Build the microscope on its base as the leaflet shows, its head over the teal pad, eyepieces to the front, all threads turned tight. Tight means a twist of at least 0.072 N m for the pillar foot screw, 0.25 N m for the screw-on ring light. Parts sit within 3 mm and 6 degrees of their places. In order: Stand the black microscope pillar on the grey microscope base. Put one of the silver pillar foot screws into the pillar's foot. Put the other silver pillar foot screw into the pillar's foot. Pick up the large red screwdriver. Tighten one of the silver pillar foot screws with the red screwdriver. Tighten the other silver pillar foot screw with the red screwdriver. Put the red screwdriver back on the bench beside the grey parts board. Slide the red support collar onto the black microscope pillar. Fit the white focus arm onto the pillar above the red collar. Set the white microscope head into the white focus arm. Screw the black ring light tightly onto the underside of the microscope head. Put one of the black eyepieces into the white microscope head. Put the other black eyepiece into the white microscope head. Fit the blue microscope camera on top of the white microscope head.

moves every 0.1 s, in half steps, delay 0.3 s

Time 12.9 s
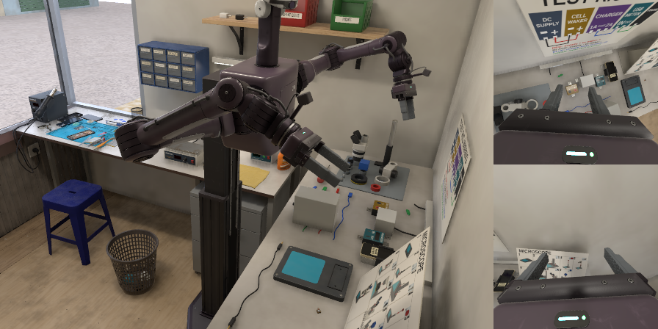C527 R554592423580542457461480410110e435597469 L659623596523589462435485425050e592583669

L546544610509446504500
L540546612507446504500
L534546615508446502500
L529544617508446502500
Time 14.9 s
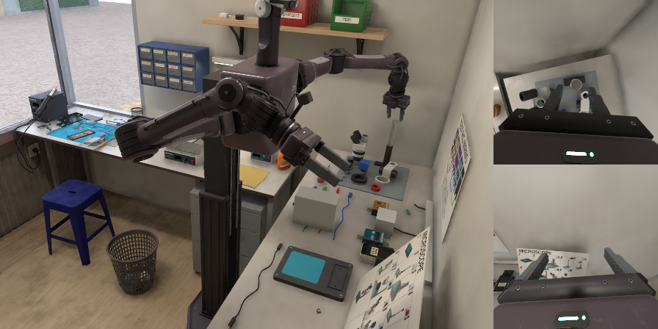C527 R554592423580542457461480410110e435597469 L683657688522594525575500434050e594586667

hold
hold
hold
hold
hold
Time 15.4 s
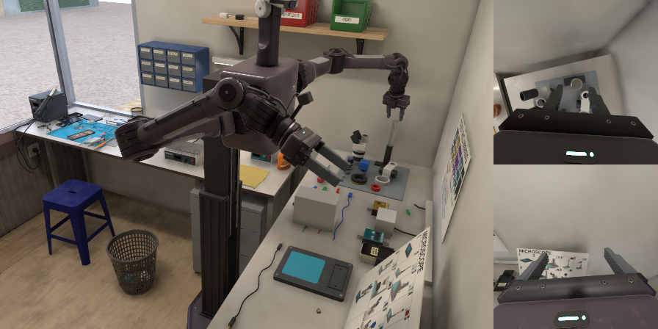C527 R554592423580542457461480410110e435597469 L683656688522594525575500434050e594586667

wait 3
L501516503501498498500
L504536504
L505544507
L507542508
L506538510
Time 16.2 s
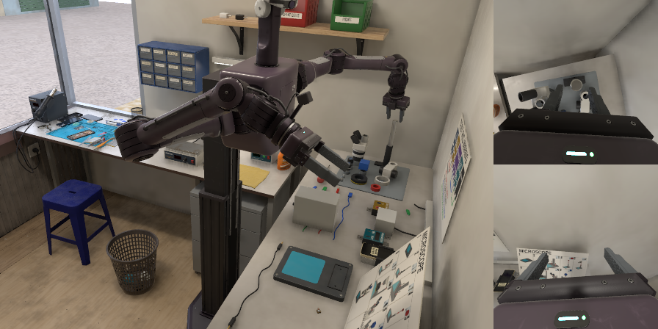C527 R554592423580542457461480410110e435597469 L683661689522594526576500435050e595587667

L505532507
L504522506
L502514505
L499506502
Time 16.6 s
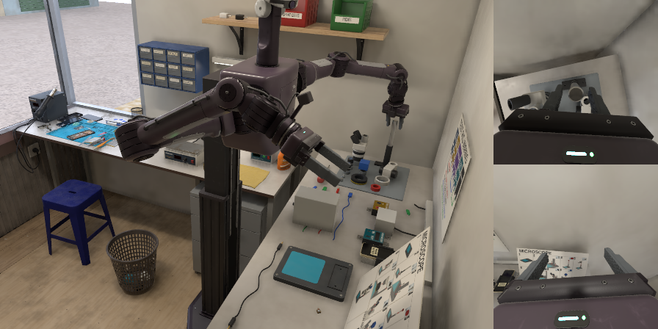C527 R554592423579542457461480410110e435597469 L685670691522594526576500435050e598589664

hold
hold
L496498500502500501460
L496498498502500501460
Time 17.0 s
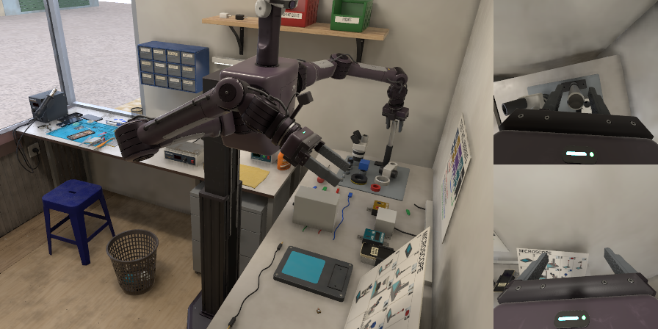C527 R554592423580542457461480410110e435597469 L686672691523594526576500435050e599590663

L498498499500500500460
hold
hold
L496498498501500498464
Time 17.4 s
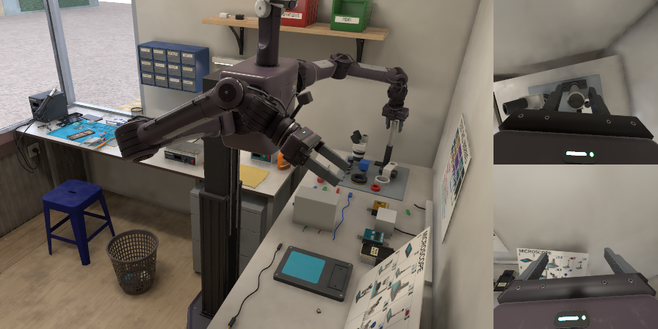C527 R554592423580542457461480410110e435597469 L686672691522594526576501435050e599590663

hold
hold
hold
hold
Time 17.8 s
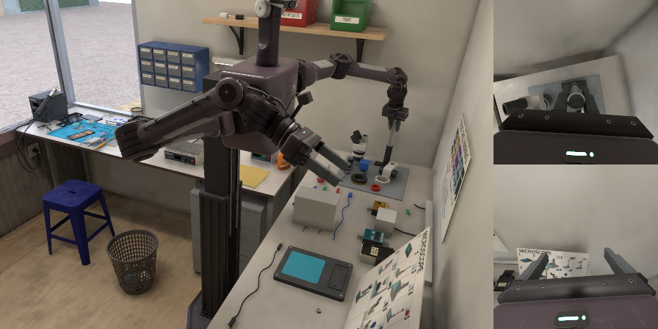C527 R554592423580542457461480410110e435597469 L686672691523594526576500435025e599590663

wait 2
L501476498500502500500
L504454496501504498500
L520430479502508496500
L528412458503514495500
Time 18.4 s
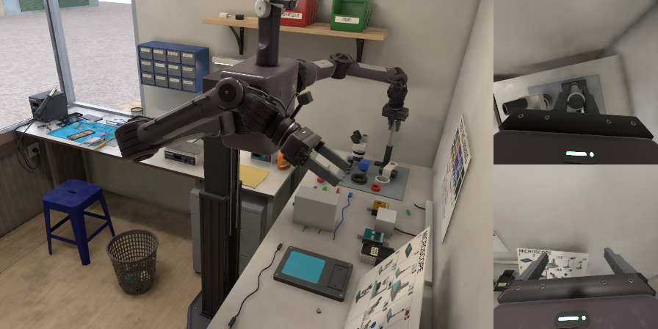C527 R554592423580542457461480410110e435597469 L686672691522594526575501434025e599590663

L531406437504518493500
L524416425506522492500e498472499
L512430414504526493500
L499440408503530495500
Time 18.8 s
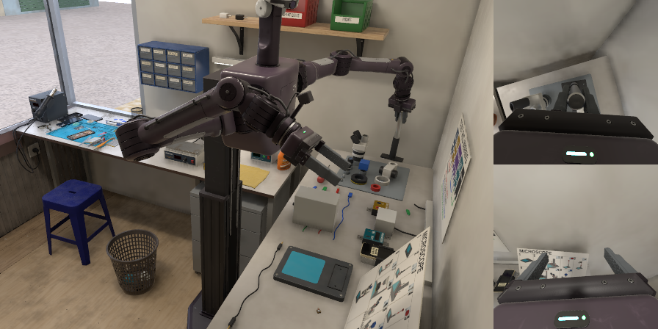C527 R555592424579542457461480410110e435597469 L691657686526593526570500429025e599587662

L486452402502534496500
L476464396500536496500
L468474394499536497500
L463480394501536498500
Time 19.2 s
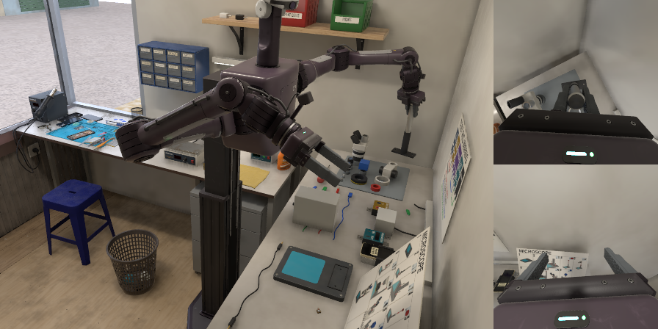C527 R554592423579543457461480410110e435598469 L693643666535591523553501415025e597582664

L459486394500536500500
L454492395500536500500
L452494395500534500500e497494501
L450498399499532502500
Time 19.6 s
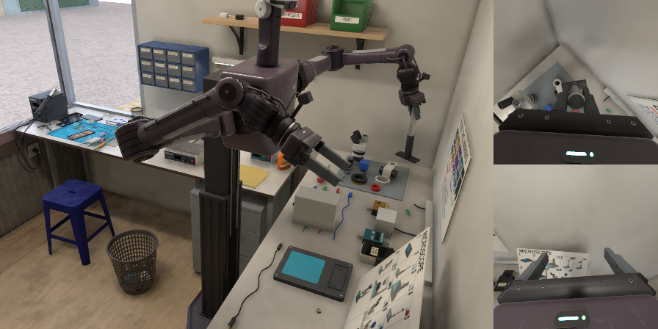C527 R554592424579542457461480410110e435598469 L686639644542590513528501404025e593583668

L450500399499532502500
L450504399499532502500
L450504399499530502500
L450504399499528502500
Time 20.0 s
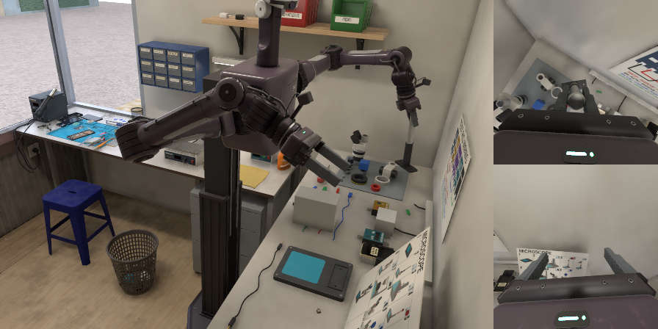C527 R554592423579542457461480410110e435598469 L676639621542591501502500400025e592583669

L449504401501526503500e527480473
L449502401500526504500
L449502401501524503500
L452504400501522503500
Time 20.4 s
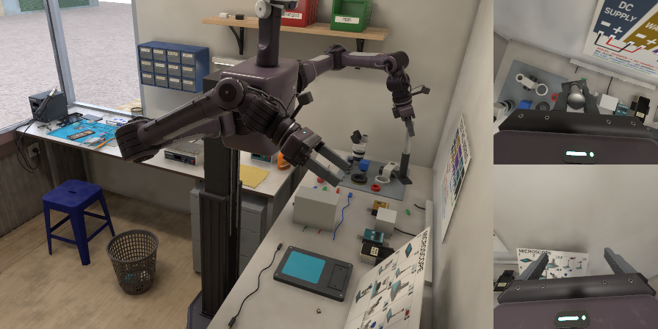C527 R554592423579542457461480410110e435598469 L665641599540591492480500402025e595582665

L454500399501520503500e538462441
L455500402501520503500e537462436
L457496403501518503500e537470427
L458494401501516503500e536472419
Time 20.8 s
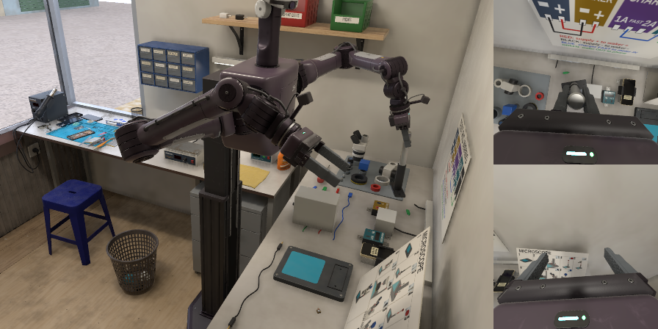C527 R554593423579542457461480410110e435598469 L655643576535593486463500407025e603578656

L461488398502514501500e529460411
L466488403500512500500e520460410
L471486419500508500500e513474424
L478486442500506500500e509486442
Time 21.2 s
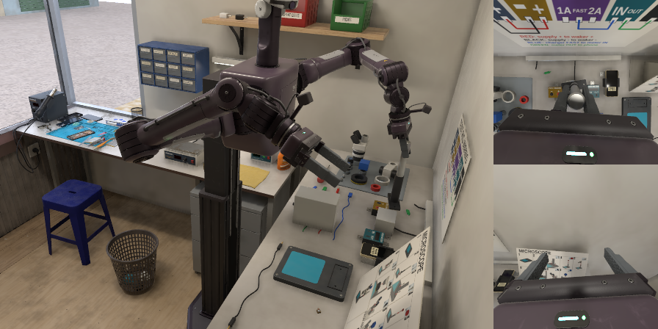C527 R554592423579542457461480410110e435598469 L646643554531594483451500413025e611570640

L486488470
L496492496
hold
hold
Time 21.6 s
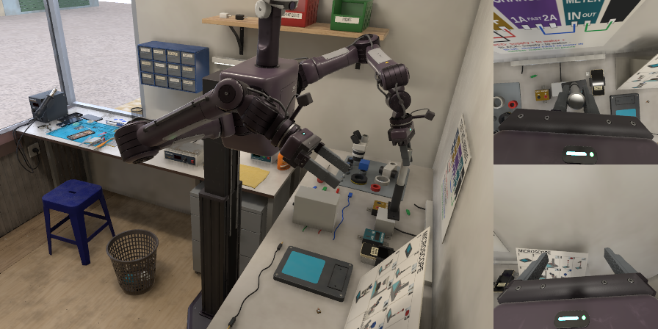C527 R554593422579543457461481410110e435598469 L640641537529594482445500416025e614564623

hold
L497496501
L496496503
L497496505
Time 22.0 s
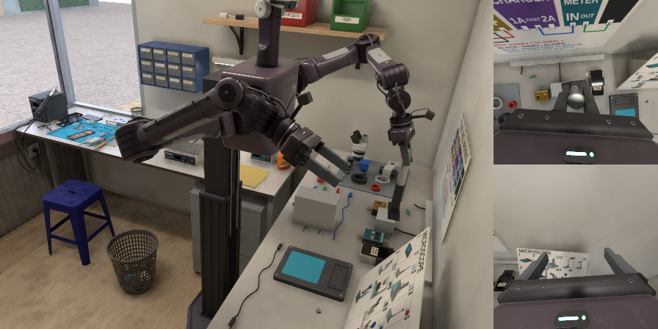C527 R554592423580542457461480410110e435598469 L640641537529594481445500416025e615564623

hold
hold
hold
hold
